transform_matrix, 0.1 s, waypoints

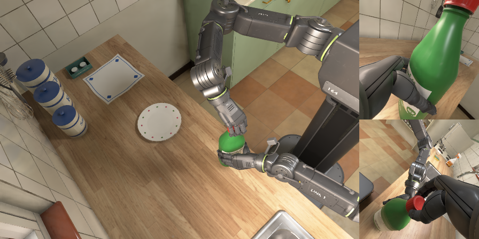R 464 -187 262, 0 0 -100, -5 100 0, 29, tips 13 19 104, 17 59 105, 4 60 105, -10 55 102, -23 57 92. L 466 -183 109, -29 -80 -53, -94 34 -1, 81, tips 12 8 104, 18 -91 102, 3 -88 106, -11 -86 103, -23 -86 87. Camera 779 56 964, -25 -46 -85, -76 64 -12
right matrix: -0.999 -0.050 -0.001 0.464 -0.050 0.999 0.004 -0.187 0.000 0.004 -1.000 0.262; gripper: 0.029; thumb: 0.013 0.019 0.104; index: 0.017 0.059 0.105; middle: 0.004 0.060 0.105; ring: -0.010 0.055 0.102; little: -0.023 0.057 0.092
left matrix: -0.186 -0.940 -0.286 0.466 -0.495 0.341 -0.799 -0.183 0.849 -0.007 -0.528 0.109; gripper: 0.081; thumb: 0.012 0.008 0.104; index: 0.018 -0.091 0.102; middle: 0.003 -0.088 0.106; ring: -0.011 -0.086 0.103; little: -0.023 -0.086 0.087

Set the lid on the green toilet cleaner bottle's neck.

right matrix: -0.999 -0.050 0.004 0.465 -0.050 0.999 0.005 -0.188 -0.004 0.005 -1.000 0.264; gripper: 0.015; thumb: 0.014 0.037 0.099; index: 0.017 0.049 0.102; middle: 0.004 0.054 0.103; ring: -0.010 0.056 0.102
left matrix: -0.177 -0.942 -0.287 0.467 -0.497 0.337 -0.800 -0.183 0.849 0.001 -0.528 0.109; gripper: 0.070; thumb: 0.012 -0.007 0.107; index: 0.017 -0.084 0.104; middle: 0.003 -0.078 0.107; ring: -0.010 -0.078 0.104
